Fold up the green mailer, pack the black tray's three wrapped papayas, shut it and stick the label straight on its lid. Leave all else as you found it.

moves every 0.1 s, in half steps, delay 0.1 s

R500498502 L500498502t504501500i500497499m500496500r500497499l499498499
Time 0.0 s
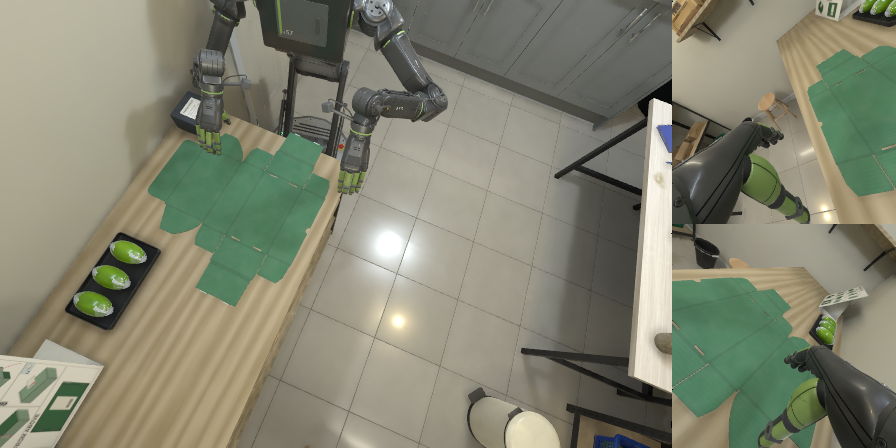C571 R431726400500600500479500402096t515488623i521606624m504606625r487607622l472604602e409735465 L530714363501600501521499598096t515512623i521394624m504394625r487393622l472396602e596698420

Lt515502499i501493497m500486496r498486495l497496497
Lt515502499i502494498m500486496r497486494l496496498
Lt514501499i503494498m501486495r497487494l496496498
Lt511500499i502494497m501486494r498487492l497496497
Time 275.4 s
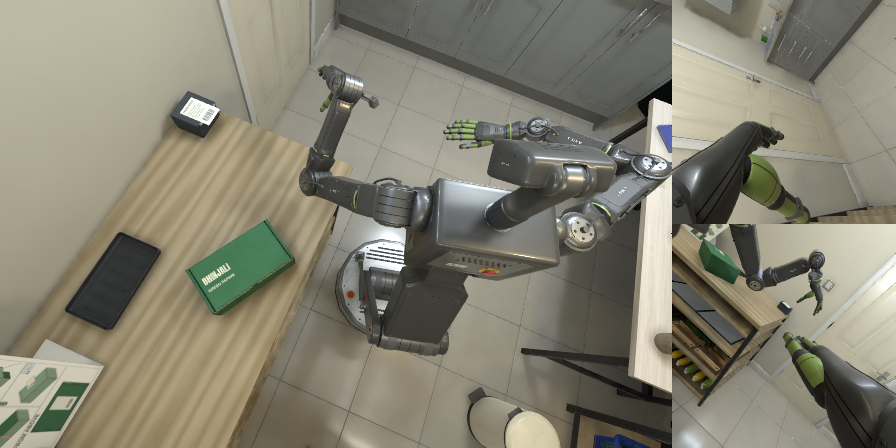C571 R641734404466594507408465517029t555604574i527644597m505653602r482644597l460623585e729673349 L515712435457589513485507401096t515512623i521395624m504394625r488393622l473397603e508725362

hold
hold
hold
hold
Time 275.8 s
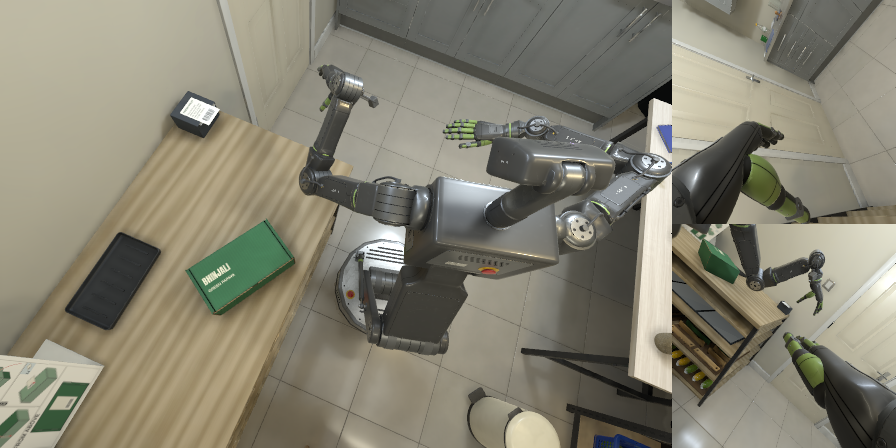C571 R641733404466594507408465517029t555604574i527644597m505653602r482644597l460623585e729673349 L515712436457590513485508401096t515512623i521395624m504394625r488393622l473397603e508725362

Li499499500m500505500r500501500
Li497499500m500529496r500519501l500505503
Li496500500m501554476r500552487l502530506
Li495500500m502551458r502561462l506559488
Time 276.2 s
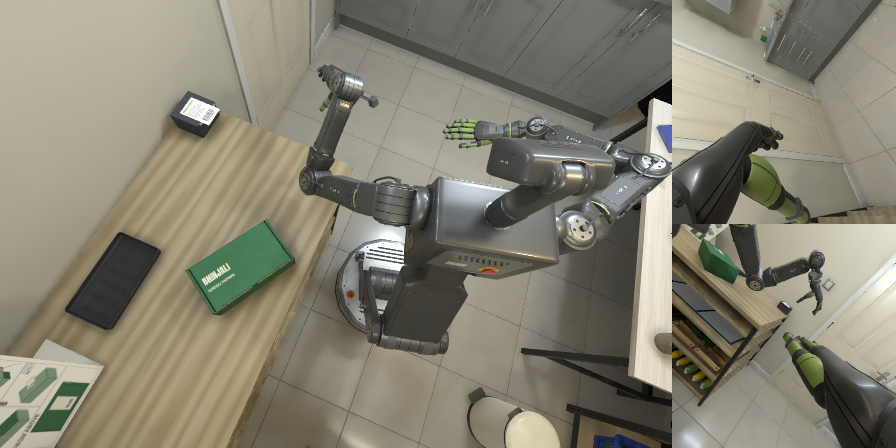C571 R641734404466594507408465517029t555604574i527644597m505653602r482644597l460623585e729673349 L515712436457590513485507401092t515512623i519394624m504414624r488406623l473400605e508725362

Lm502530456r503542447l506557460
Lr502515460l504530453
Ll501506472
Lm500501497
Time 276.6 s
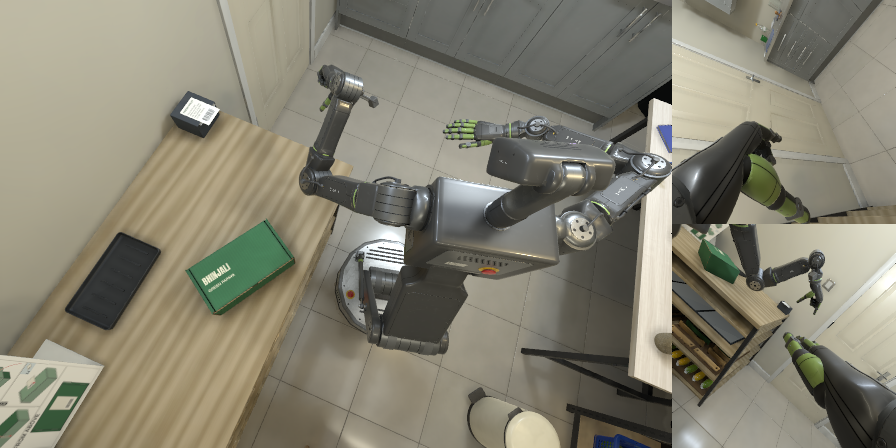C571 R641734404466594507408465517029t555604574i527644597m505653602r482644597l460623585e729673349 L515712436457589513485508401070t515512623i515396624m506456576r490460570l479463566e508725362

Lr500500498l501500498
Ll501500498
hold
Lr500500499l500499499
hold
Ll500499499
hold
hold
Ll500500499
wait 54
L502498500500502500500
L505500503502508500500
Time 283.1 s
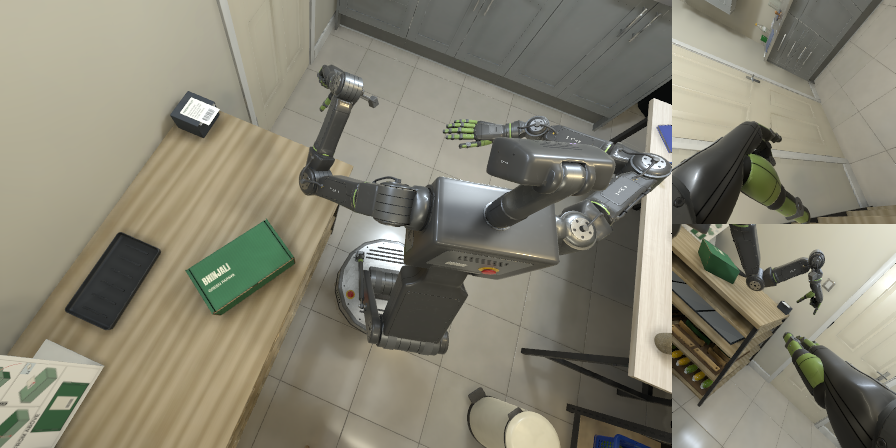C571 R641734404466594507408465517029t555604574i527644597m505653602r482644597l460623585e729673349 L515712436457590513485507401070t515512623i515396624m506457575r490460566l479461560e508725362

L510502509504514499500
L514502512504518499500e494502490
L515502516506522499500e489498487
L520502519509528498500e489502485
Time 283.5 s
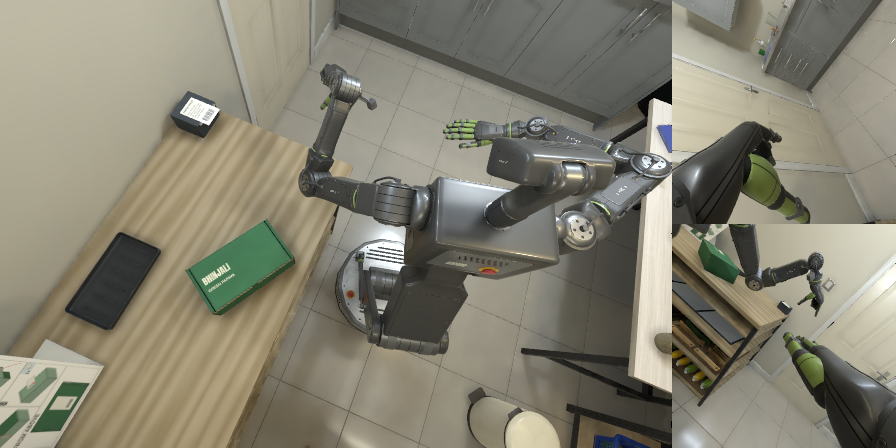C571 R641734404466594507408465517029t555604574i527644597m505653602r482644597l460623585e729673349 L517713439460589520474510404070t515512623i515396624m506457575r490460566l479461560e508726361

L524502520513532497500e490504481
L528498521515534496500e489504479
L532496520518536492500e487504476
L535490519523538489500e486504474
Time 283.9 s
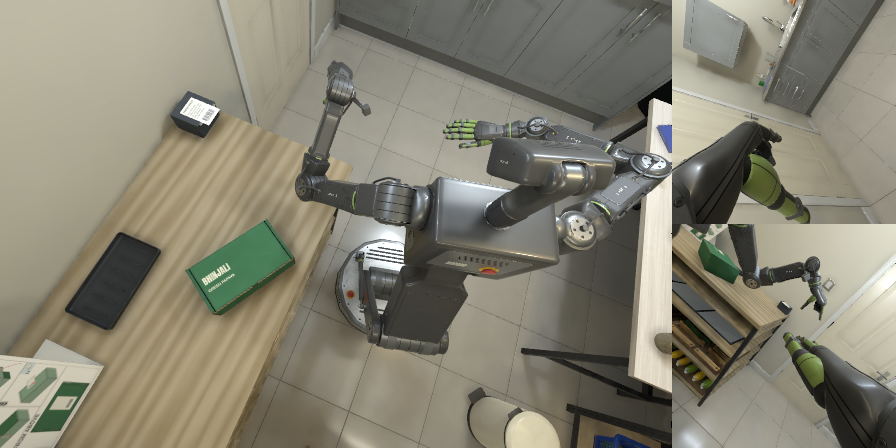C571 R641733404466594507408465517029t555604574i527644597m505653602r482644597l460623585e729673349 L523714444469588537452520414070t515512623i515396624m506457575r490460566l479461560e505726357

L535484519528536488500e486502472
L533476516530534485500e486500472
L528468513533530481500e485500470
L520460511538524478500e483500469
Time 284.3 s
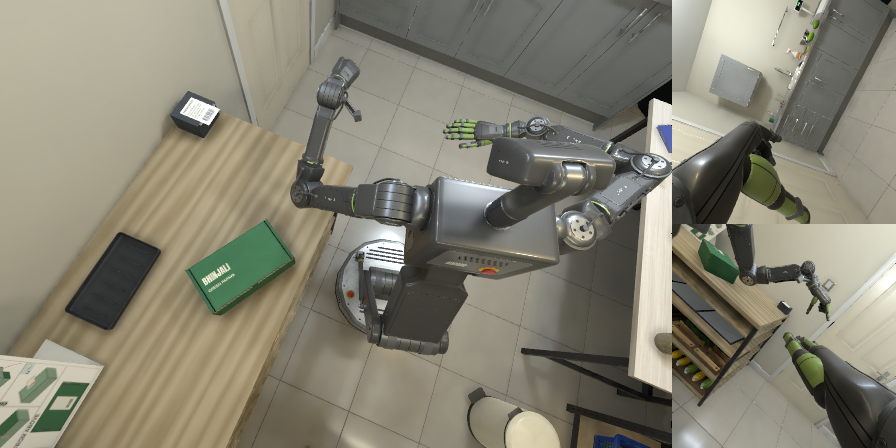C571 R641734404466594507408465517029t555604574i527644597m505653602r482644597l460623585e729673349 L531710449491580560435541436070t515512623i515396624m506457575r490460566l479461560e502726351

L508448508541518475500e483498467
L492440506544512472500e483496467
L474434506544502470500e483494467
L454434503543492467500e483494467
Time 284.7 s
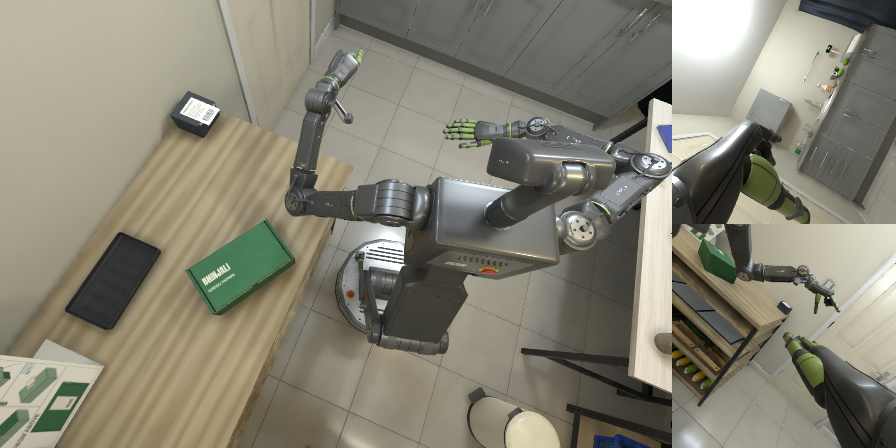C571 R641734404466594507408465517029t555604574i527644597m505653602r482644597l460623585e729673349 L532698453512557581440569460070t515512623i515396624m506457575r490460566l479461560e498726344

L434434502541482467500e483492469
L413438502537474466500e483490469
L394446497533466465500e482488471
L376460493527456465500e484488471
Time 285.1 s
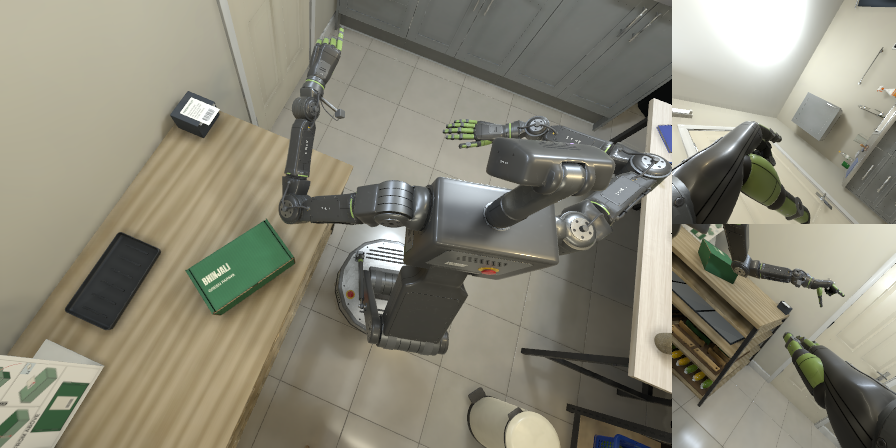C571 R640733404466594507408465517029t555604574i527644597m505653602r482644597l460623585e729673349 L516684454509529595465591476070t515512623i515396624m506457575r490460566l479461560e494724337

L363476489519450465500e486486472
L358492482512446468500e486484474
L354510475506444468500e483482475
L358526468499442471500e485482478
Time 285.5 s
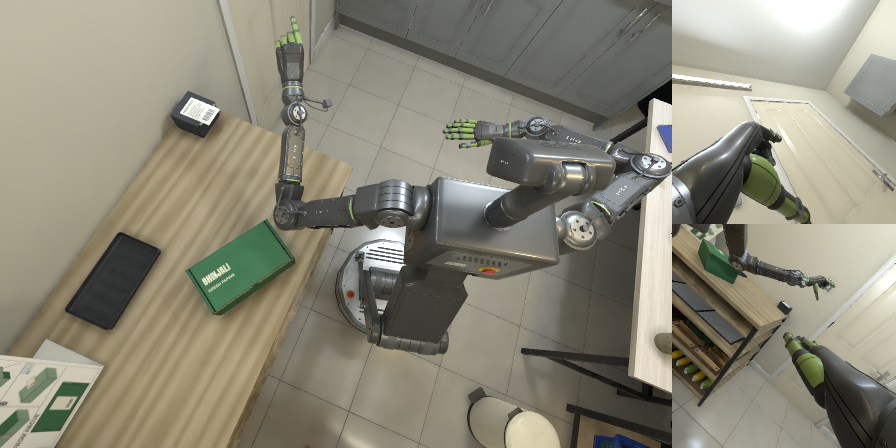C571 R640734404466594507408465517029t555604574i527644597m505653602r482644597l460623585e729673349 L480681451474519595500598481070t515512623i515396624m506457575r490460566l479461560e490720329

L364536459493442471500e486482480
L374548453488444472500e488482483
L389556448483448475500e487482485
L404558444479452476500e489484487
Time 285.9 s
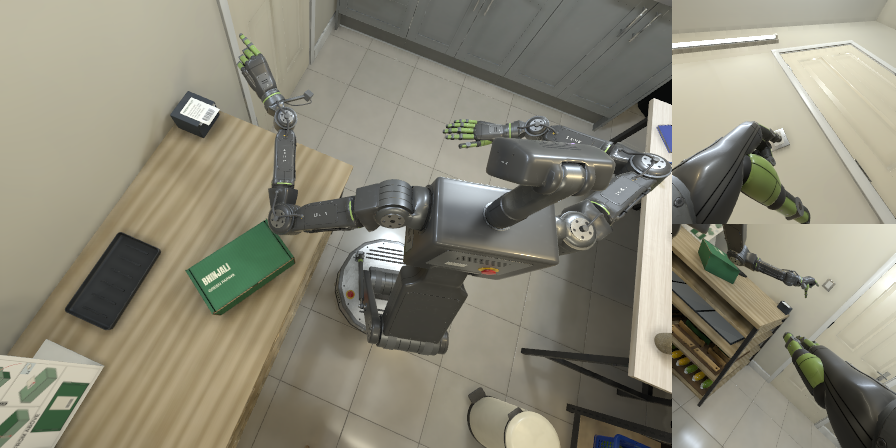C571 R640733404466594507408466517029t555604574i527644597m505653602r482644597l460623585e729673349 L454690442446532578525594479070t515512623i515396624m506457575r490460566l479461560e488717326

L420560441477456476500e491486487
L434556443478462478500e492486490
L447550446478466480500e492486492
L458546451479470483500e493488494
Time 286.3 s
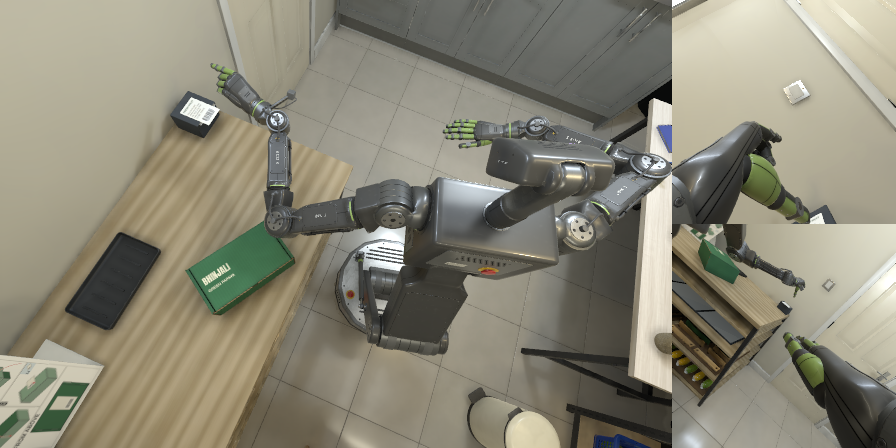C571 R640734404466594507408466517029t555604574i527644597m505653602r482644597l460623585e729673349 L435705428432555549549583475070t515512623i515396624m506457575r490460566l479461560e485713322

L469538458481476485500e495490495
L478530464484482488500e495492495
L486522472490488491500e497494497
L493512480493492494500
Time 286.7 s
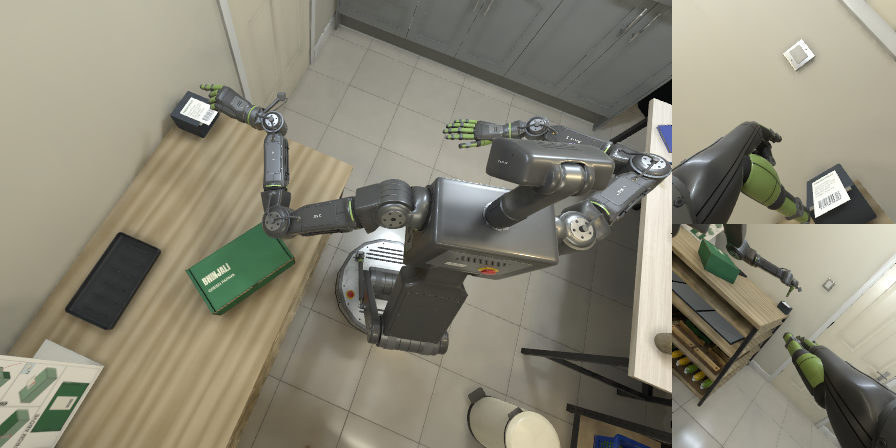C571 R640734404466594507408466517029t555604574i527644597m505653602r482644597l460623585e729673349 L429713420432565533559576473070t515512623i515396624m506457575r490460566l479461560e485712321

L498502489
L501498496498498500500
hold
hold
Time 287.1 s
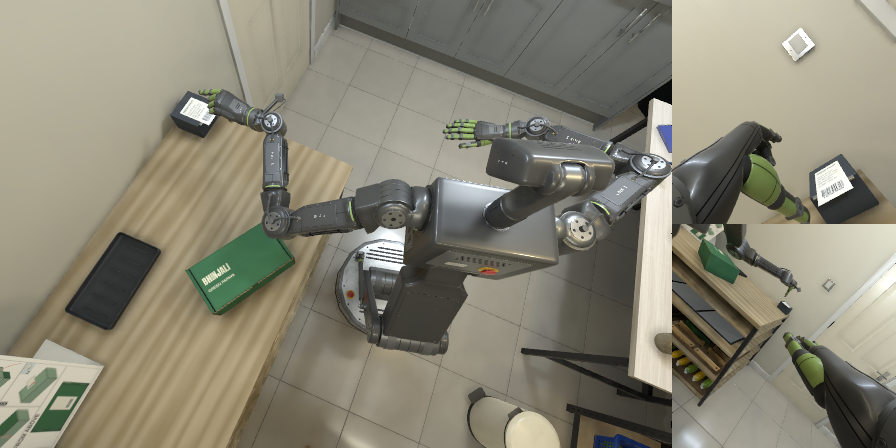C571 R640734404466594507408466517029t555604574i527644597m505653602r482644597l460623585e729673349 L428714418432567530562574473070t515512623i515396624m506457575r490460566l479461560e484712321

hold
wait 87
L506518501503500505500t500489501i500507501
L509538506504500509500t500484501i500512501
L508550508505498512500t500486500i500511500e513524505
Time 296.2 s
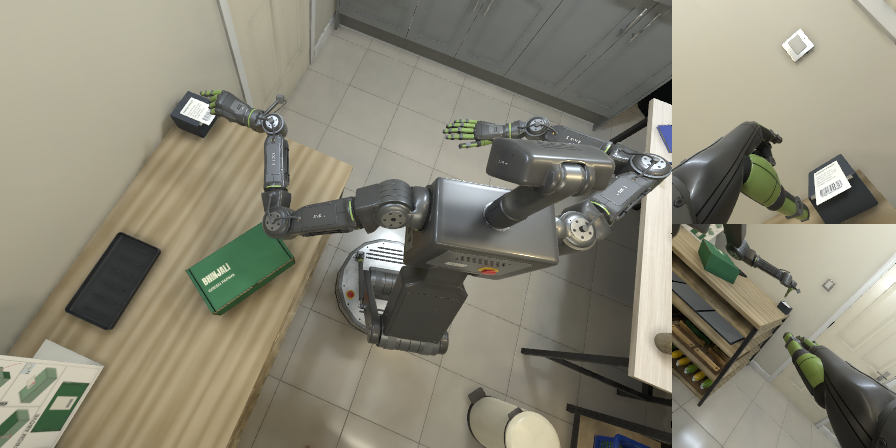C571 R640734404466594507408466517029t555604574i527644597m505653602r482644597l460623585e729673349 L429717419431565530560576474061t515506624i515402626m506457575r490460566l479461560e485712321

L506550510507498514500t500488500i500506499e514524510
L504550509506500516500t500486500i500508499e518526512
L502550511506500516500t500486500i500512500e519528515
L497548512507500514500t500488500i500512500
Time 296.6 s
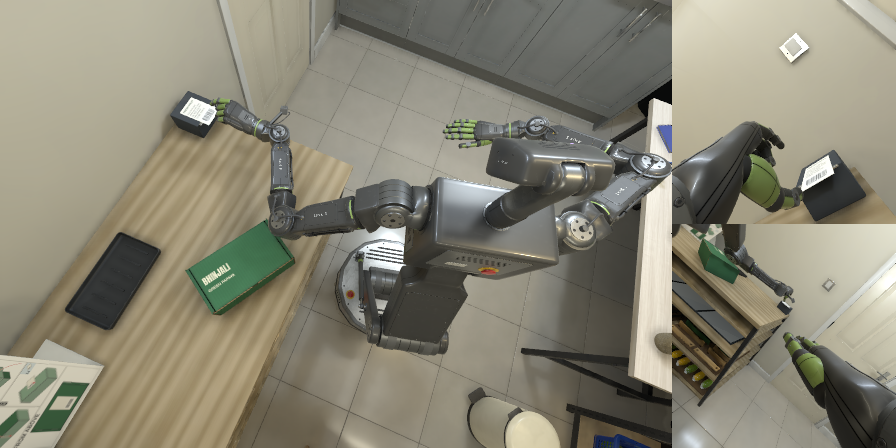C571 R640733404466594507408466517029t555604574i527644597m505653602r482644597l460623585e729673349 L429728422424556533551583477037t515488624i515414625m506457575r490460566l479461560e488718323

L491546512506500510500t500498500i500511500
L482540514503500505500t500499500i500505500
L474534514501500502500t500499500i500504500
L472520514t500497500
